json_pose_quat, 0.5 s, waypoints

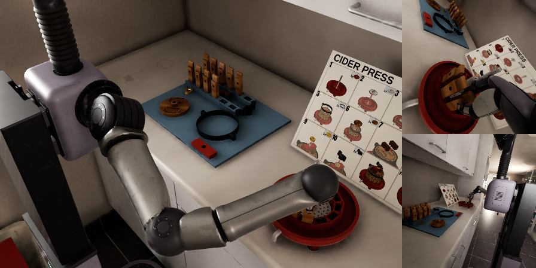R 339 -498 107, 2 3 -100, 85 53 3, 11, tips 12 26 105, 20 50 105, 5 49 106, -8 36 47. Base. Camera -236 -894 868, 46 63 -63, 78 -63 -7
{"arm": {"position": [0.339, -0.498, 0.107], "rotation": [0.001, 0.486, 0.874, 0.016], "gripper": 0.011, "thumb": [0.012, 0.026, 0.105], "index": [0.020, 0.050, 0.105], "middle": [0.005, 0.049, 0.106], "ring": [-0.008, 0.036, 0.047]}, "base": [0.000, 0.000, 0.000]}

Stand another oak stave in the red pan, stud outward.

{"arm": {"position": [0.339, -0.498, 0.106], "gripper": 0.026, "thumb": [0.012, 0.020, 0.105], "index": [0.020, 0.058, 0.105], "middle": [0.005, 0.059, 0.106], "ring": [-0.008, 0.034, 0.052]}}
